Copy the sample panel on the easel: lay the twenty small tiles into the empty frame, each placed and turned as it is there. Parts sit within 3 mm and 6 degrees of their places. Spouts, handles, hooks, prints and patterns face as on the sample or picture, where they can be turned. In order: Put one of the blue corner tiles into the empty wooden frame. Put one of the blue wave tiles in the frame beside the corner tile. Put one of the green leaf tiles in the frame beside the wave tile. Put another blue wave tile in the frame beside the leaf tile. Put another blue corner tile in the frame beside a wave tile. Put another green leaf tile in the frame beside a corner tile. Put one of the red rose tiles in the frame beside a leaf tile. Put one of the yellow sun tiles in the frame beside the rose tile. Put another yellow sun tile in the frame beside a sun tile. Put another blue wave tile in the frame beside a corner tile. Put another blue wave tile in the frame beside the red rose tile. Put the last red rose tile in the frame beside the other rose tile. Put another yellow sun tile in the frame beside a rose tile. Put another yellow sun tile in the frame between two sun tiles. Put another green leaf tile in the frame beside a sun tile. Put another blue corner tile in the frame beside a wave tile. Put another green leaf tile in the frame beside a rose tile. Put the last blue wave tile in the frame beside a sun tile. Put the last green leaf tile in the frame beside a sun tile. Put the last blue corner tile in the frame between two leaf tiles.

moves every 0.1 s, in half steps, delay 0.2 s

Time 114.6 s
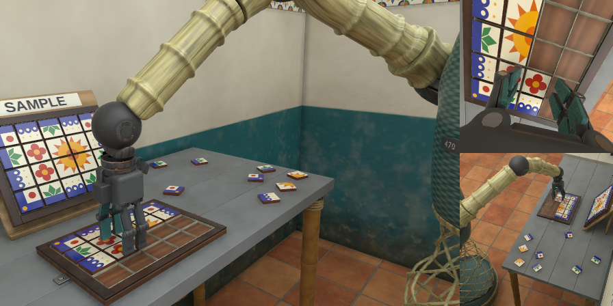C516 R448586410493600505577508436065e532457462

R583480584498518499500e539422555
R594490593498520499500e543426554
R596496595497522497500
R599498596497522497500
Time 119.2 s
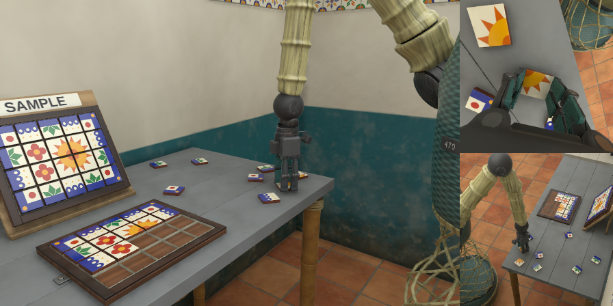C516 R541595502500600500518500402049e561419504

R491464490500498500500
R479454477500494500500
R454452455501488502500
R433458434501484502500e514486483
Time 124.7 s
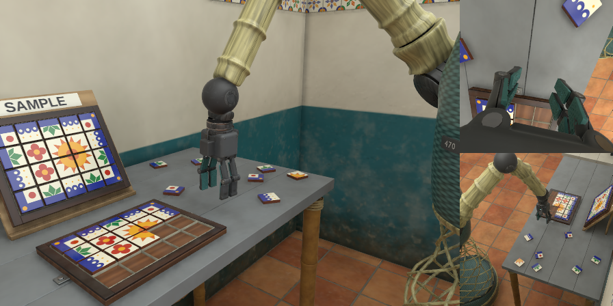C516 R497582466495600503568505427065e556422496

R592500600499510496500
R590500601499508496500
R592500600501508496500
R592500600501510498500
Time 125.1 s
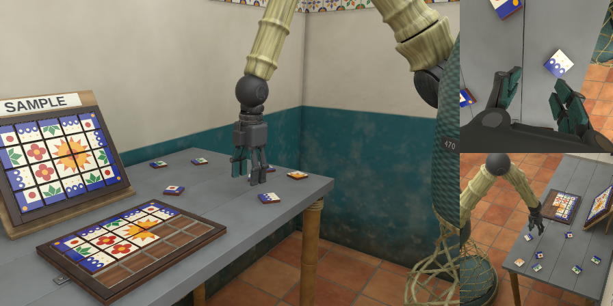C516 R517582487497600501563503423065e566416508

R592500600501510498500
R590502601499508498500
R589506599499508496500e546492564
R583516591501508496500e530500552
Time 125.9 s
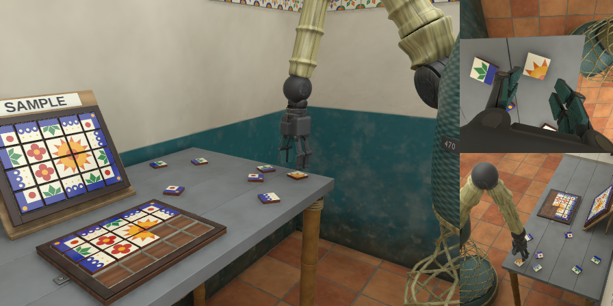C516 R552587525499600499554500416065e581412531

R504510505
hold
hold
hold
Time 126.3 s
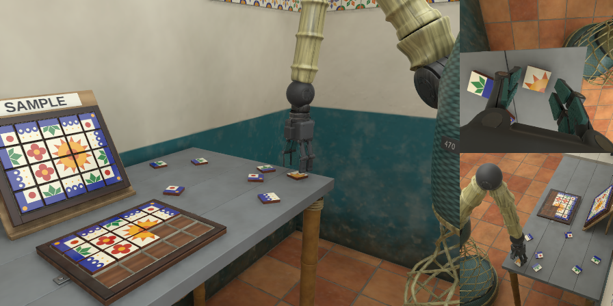C516 R554589527500600500553500415065e578414530

hold
hold
R502508499
R502516501500498500500
R501522502
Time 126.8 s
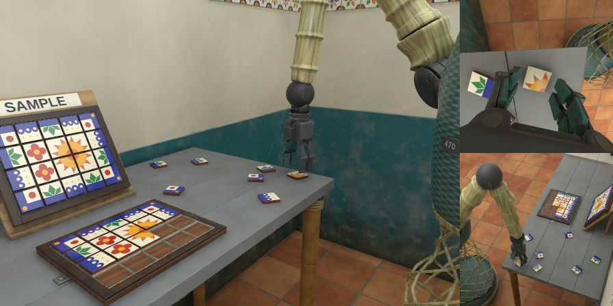C516 R554589527500600500553500415065e576414529

R500522500
R500516500
R500510500
hold
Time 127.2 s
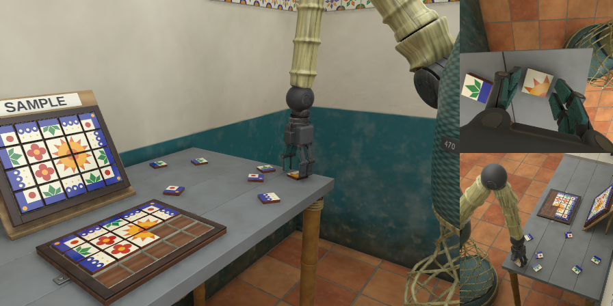C516 R554594528501600500554500416065e571418527

R502502499
R501500498500500500478
R499500498
hold
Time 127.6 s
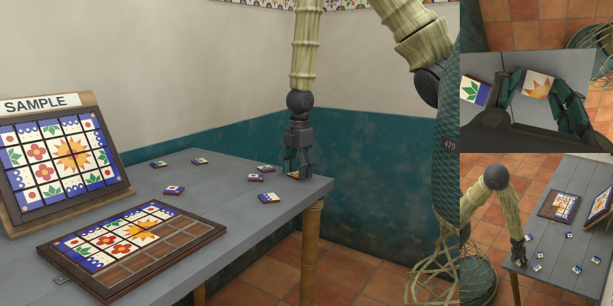C516 R554595528500600500554500416065e569418527

hold
hold
R502500499500500500492
hold
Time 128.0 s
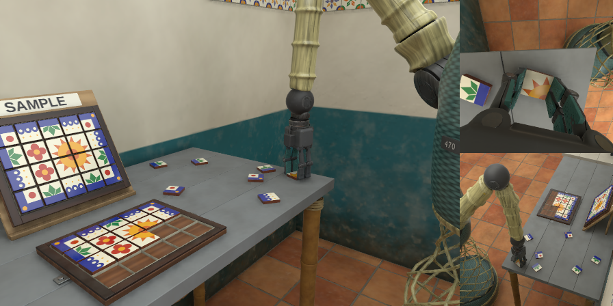C516 R554595528500600500554500416049e569418527

R500500500
hold
R500498500
R500490500
R499478498
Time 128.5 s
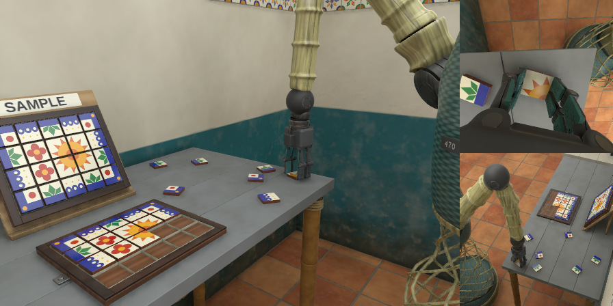C516 R554595528500600500554500416049e570418527

R493464490501504502500
R481454476501508502500
R457452452498516501500
R436458431498524501500
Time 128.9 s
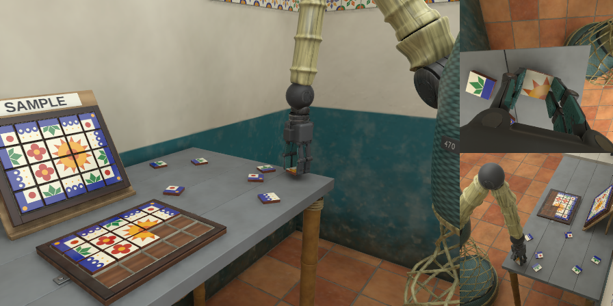C516 R552588526499600500551501414049e578413527

R419474415498530501500
R409488403496534501500
R406496400496536501500
R406498400496536501500
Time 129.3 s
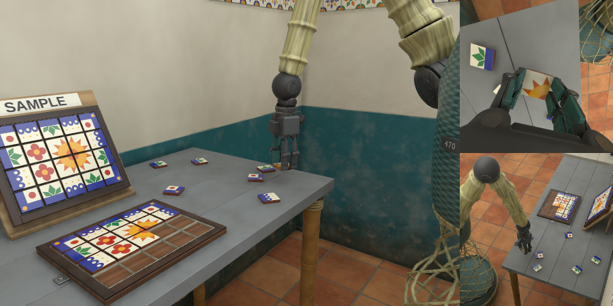C516 R535582508499600499531500405049e576411518

R406500400497536503500
R406500400497536503500e454522436
R406500398494538502500e457526438
R406502400494538502500e459528431
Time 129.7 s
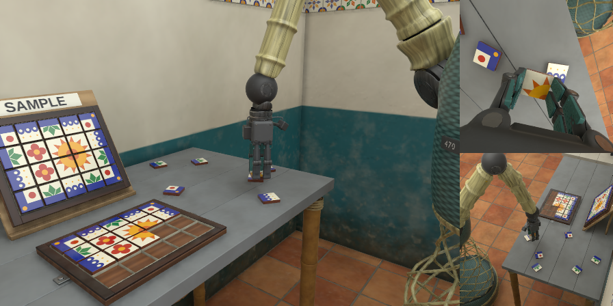C516 R515582487498600498505498400049e565415502

R406502400497536503500e460530426
R404500399497536503500e461532424
R404500399496536501500
R406502400496536501500
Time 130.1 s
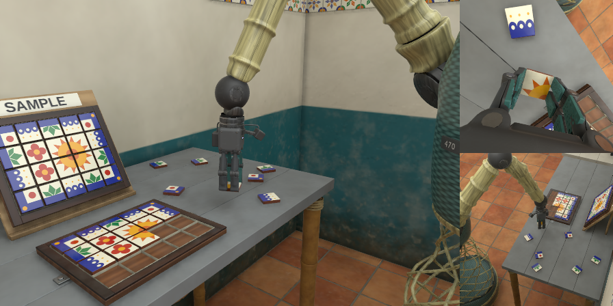C516 R495582465497600496477496403049e557421485

R406502400494536502500
R407504402494536502500
R414510413496532501500
R426514424497528503500
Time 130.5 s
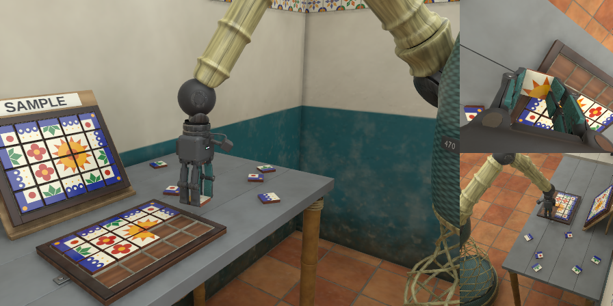C516 R475582443496600494452493413049e549431468

R446514445497520503500
R470514467498512501500
R486510489
R496506499501502502500
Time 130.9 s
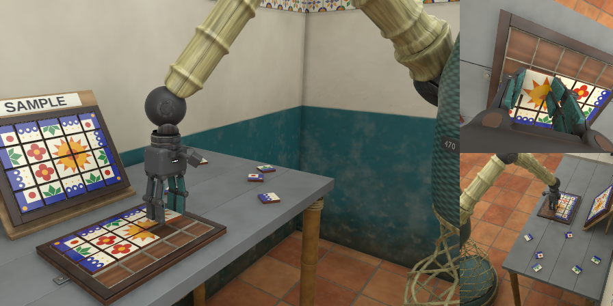C516 R463585430495600493439492421049e545440457

hold
hold
hold
hold
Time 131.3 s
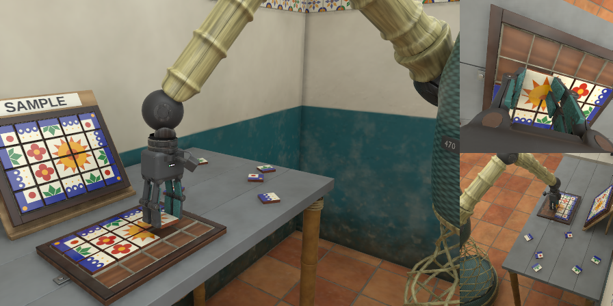C516 R462586430495600494438492422049e545440456

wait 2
R499506498
R500514500
R500518500
R500518500
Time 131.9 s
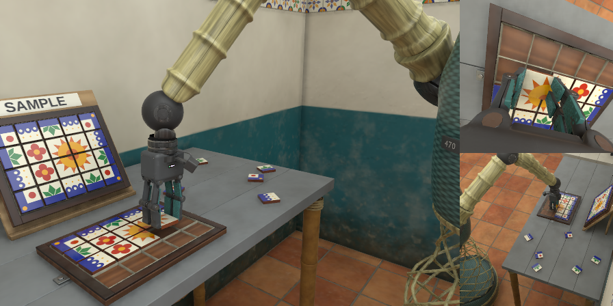C516 R462587430495600494438492422049e544441456

R500514500
R500508500
R502504499
R502502499500502500515
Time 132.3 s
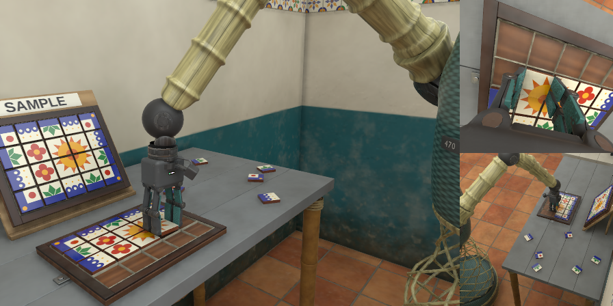C516 R462590430495600494438492422049e542443456

hold
hold
hold
hold
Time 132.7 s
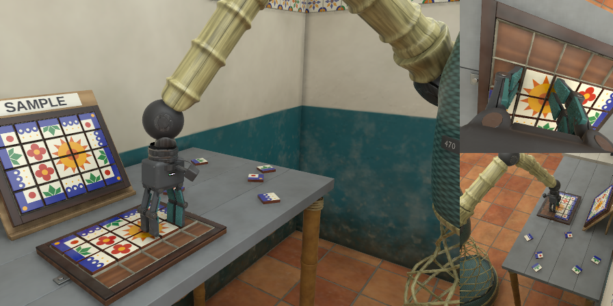C516 R462591430495600494438492422065e542443455

hold
R500492500
R501484502
R507476510
R516470527500502500500
R532466553499508498500
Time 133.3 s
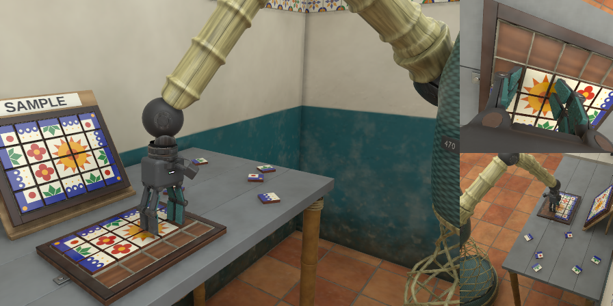C516 R463589431494600494438492422065e544441456

R548472580499512498500
R558480600501512498500
R563490611501514498500
R567496616501516496500
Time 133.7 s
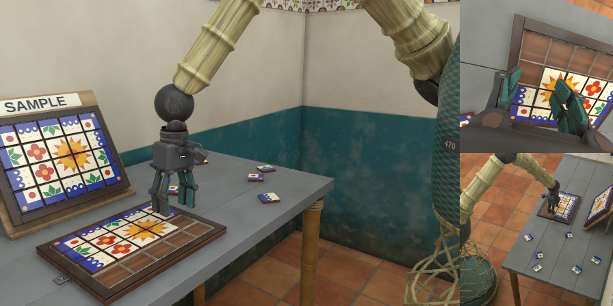C516 R470582444494600494433491427065e550431465

R570500617503516495500
R569500615503516497500
R567500616503516497500
R567500616503514495500
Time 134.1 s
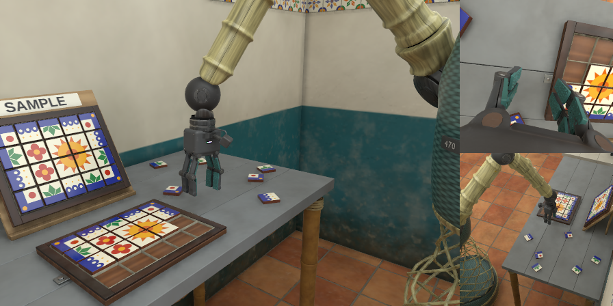C516 R485582469496600495425494435065e555423479

R568500618503514497500e525478570
R570500617503516497500
R567498616503516497500
R567498616503516497500
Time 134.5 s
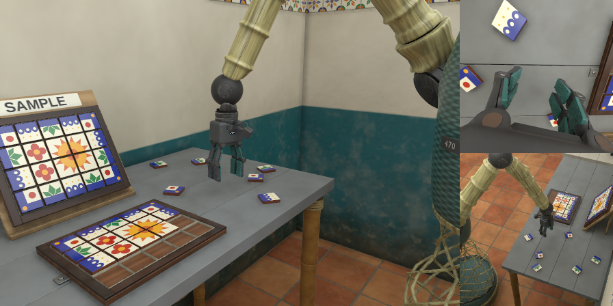C516 R500582495497600496417495444065e560418495

R567500616503516497500
R568502618503516497500
R565506616503514497500
R560516605503514497500
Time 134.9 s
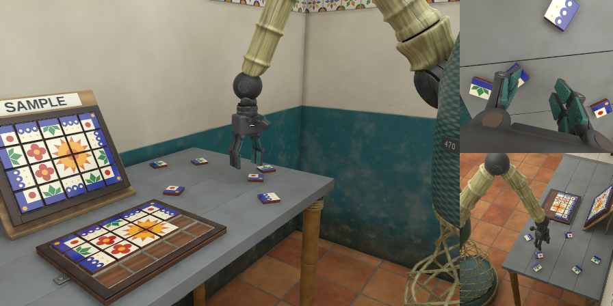C516 R515582519498600497411497454065e567415510

R552524591503512497500
R535528565504508499500
R522526539504506499500
R509518516
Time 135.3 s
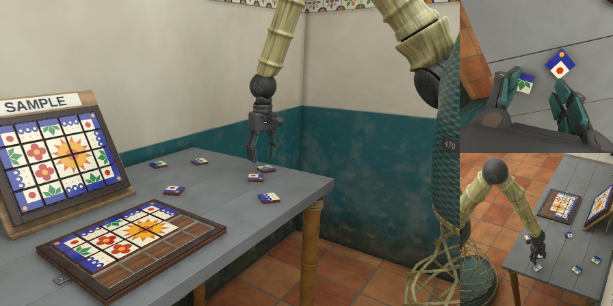C516 R527586541500600498407499463065e569417524

R501508504
R500502500
hold
R500500500
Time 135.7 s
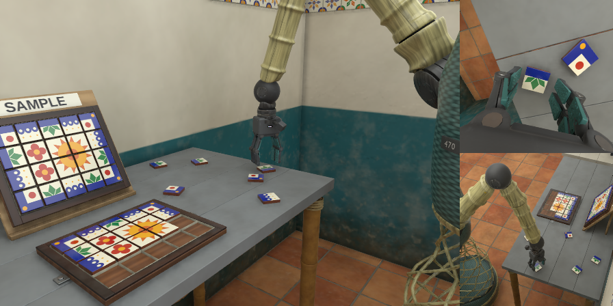C516 R529589544500600499406500465065e567419525

hold
hold
R500508500
R501516502500498500500
R501520502
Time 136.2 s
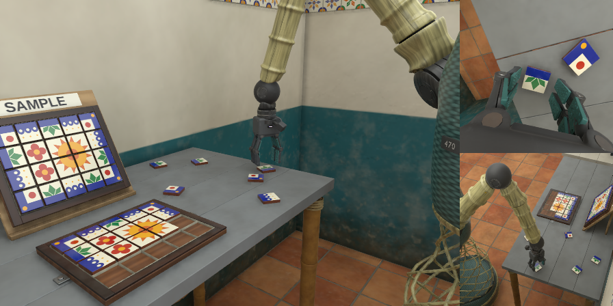C516 R529590544500600500406500465065e567420525

R502520499
R501516498
R499510498
R500506500
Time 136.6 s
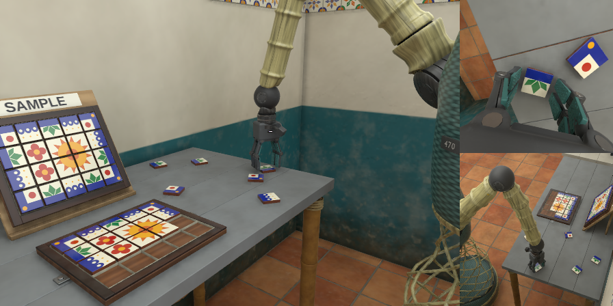C516 R529594545500600500407500464065e564423527

hold
hold
R499498498500500500478
hold
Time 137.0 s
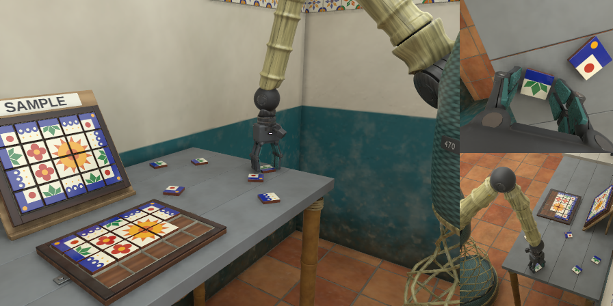C516 R529595545500600500407500464065e563423527

hold
hold
hold
hold
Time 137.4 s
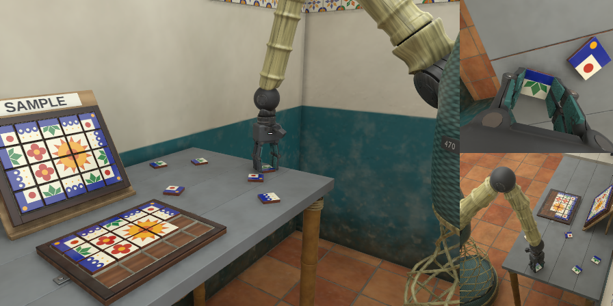C516 R529595545500600500407500464049e563423527

R502490499500500500492
R499478498500498500500
R494464487500492500500
R485454471502484499500
R469452444502470501500
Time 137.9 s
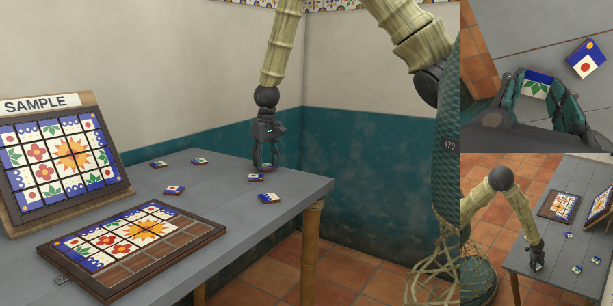C516 R529591544500600500408500461049e566420525

R455458417502454501500
R445472397501440502500
R435486385501434502500
R432496382501432502500e478508454
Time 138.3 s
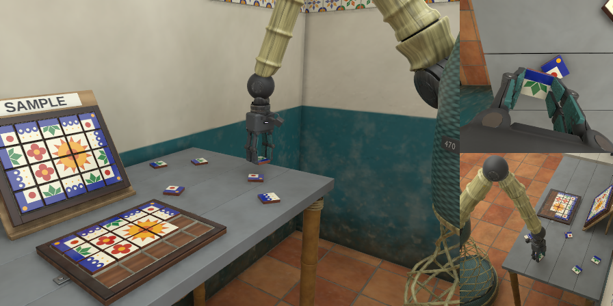C516 R520582527499600501425500434049e568415512

R434498380502430501500e475512457
R434500380502430501500
R434500380502432501500
R432500380502432501500
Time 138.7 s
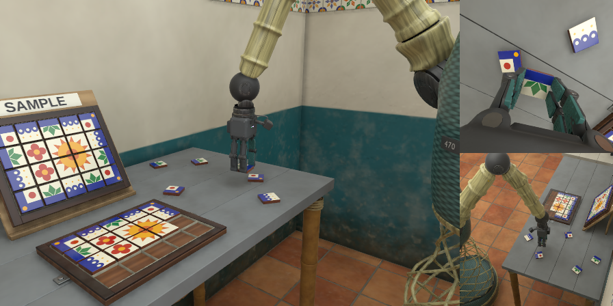C516 R505582502498600503468502405049e562417501

R431500378502430499500
R433500378502430499500
R434500380502430501500
R432502380502430501500
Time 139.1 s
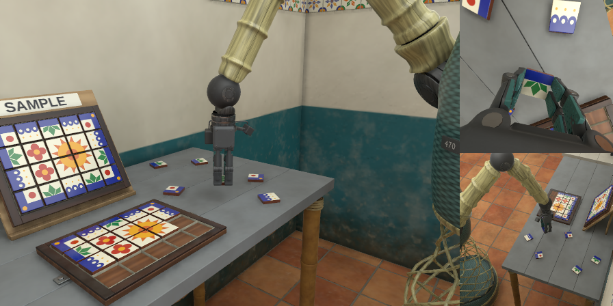C516 R491582475496600505520505402049e555423491

R434504382502432501500
R440510393504438499500
R448514407504448499500
R462514434502462501500
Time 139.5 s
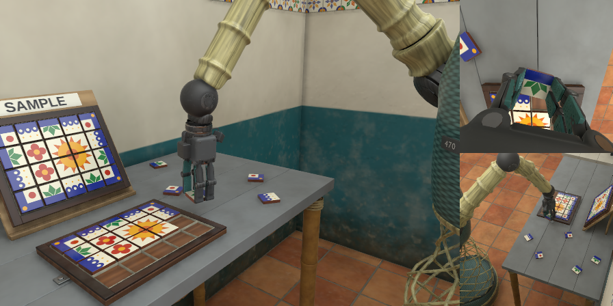C516 R477583450495600506565508424049e546432484

R479514462501478502500
R492510486498490501500
R497504497
hold
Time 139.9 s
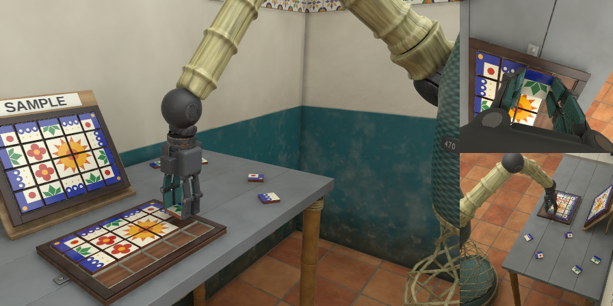C516 R471586440493600506578509438049e541438480

hold
hold
hold
hold
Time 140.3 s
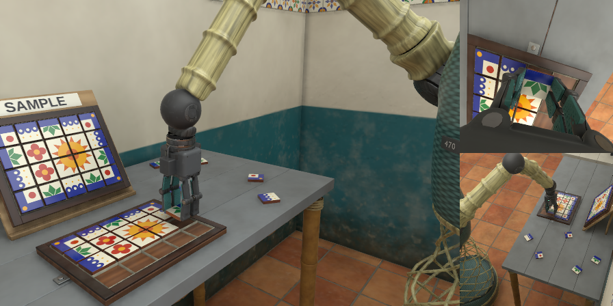C516 R471586440493600505578508438049e541438481

R502508499
R501514498
R499518498
R499518498
R502516499e493510498
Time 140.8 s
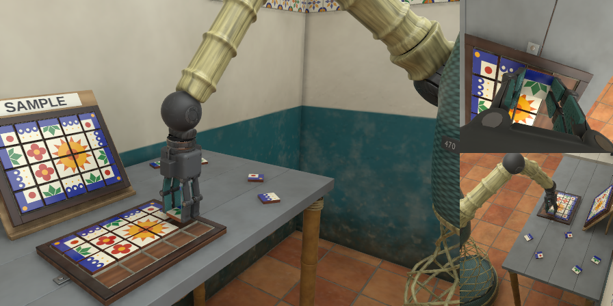C516 R471588440493600505578508438049e540439480

R502510499501502502500e496506499
Re498504501
R499500498500500500515
hold
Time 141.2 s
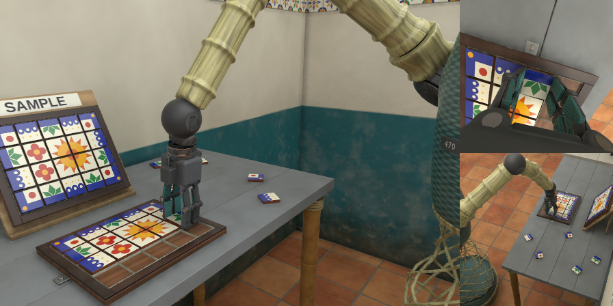C516 R471591440493600506578509438049e539441479

R500500500
hold
hold
hold
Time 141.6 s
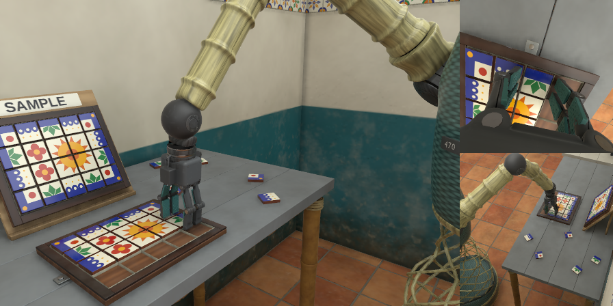C516 R471591440493600505578509438065e539441480

R500494500
R501486502
R497478511500508500500
R494472529498518501500
R486472558496534499500
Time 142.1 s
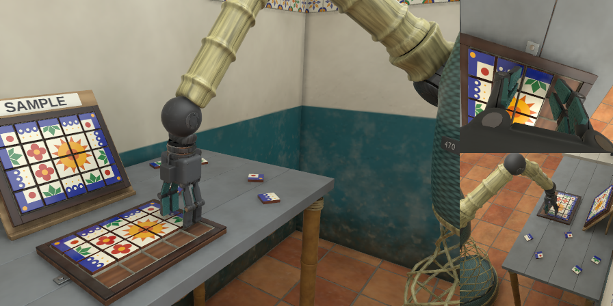C516 R471588441493600506576509436065e540440481

R480476587493550498500
R472484610493562498500
R469492622495570497500
R467500624495574497500
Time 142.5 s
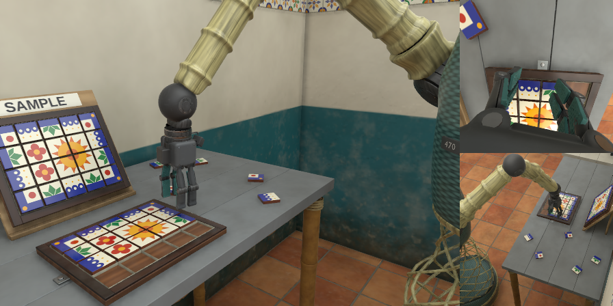C516 R466583459496600503550505413065e542437491

R467504624496572499500
R471514615497566497500
R474520597499558496500
R482524568499540498500
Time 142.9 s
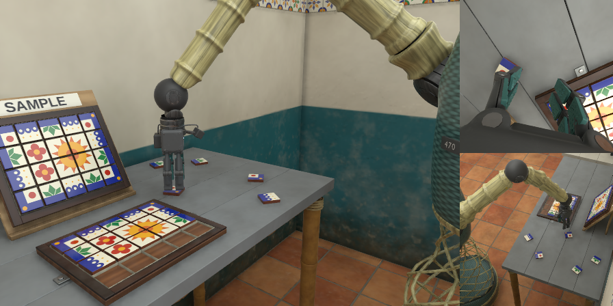C516 R460584485499600500498500400065e541439501

R490520538500522500500
R497514518500510500500
hold
R501502498
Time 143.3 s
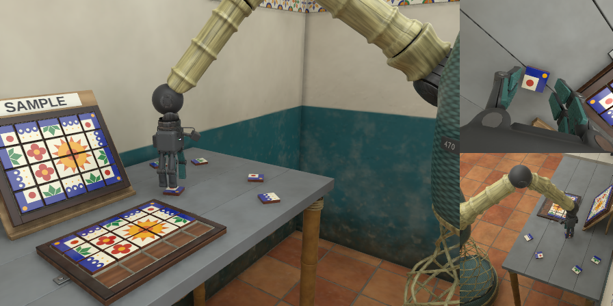C516 R457589496500600499477499403065e538443505

R501500498
hold
hold
hold
R500508500
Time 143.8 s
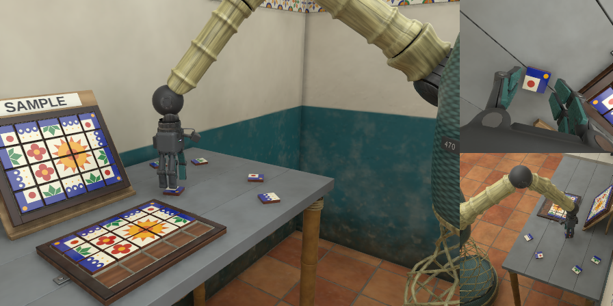C516 R457589496500600500477500403065e538443504

R500516500
R500520500
R500520500501498502500
R502516499e493510504
R501510498e495508504
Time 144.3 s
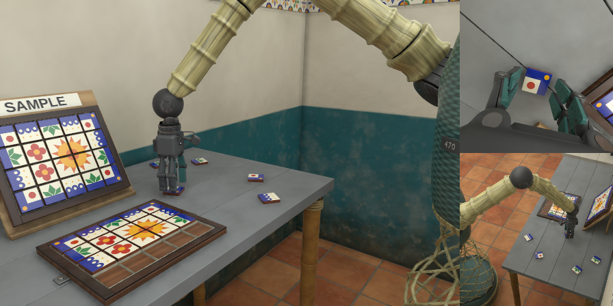C516 R457593496500600500478500403065e536446504

R499506498e496504501
Re498502499
hold
hold
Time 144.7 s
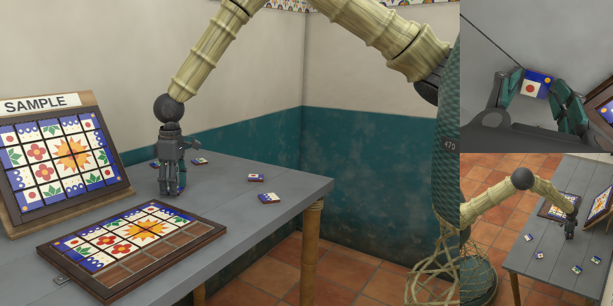C516 R457595496500600500478500402065e536447505

R500498500500500500478
R500500500
hold
hold
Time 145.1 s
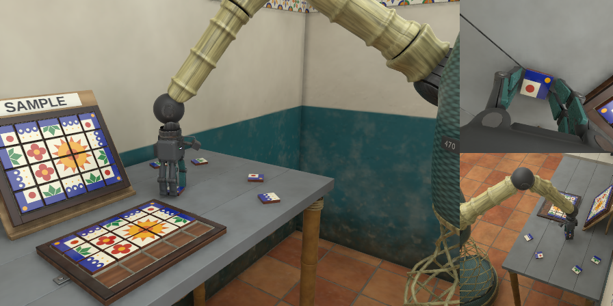C516 R457595496500600500478500402051e536447505

hold
R502500499500500500492
hold
hold
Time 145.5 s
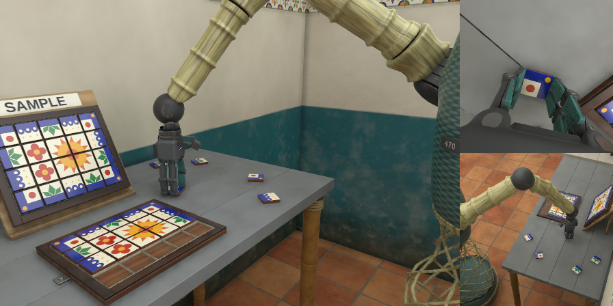C516 R457595496500600500478500402049e536447505

R500490500
R499478498
R498462486500502500500
R499452467502504499500
R496452435502508499500
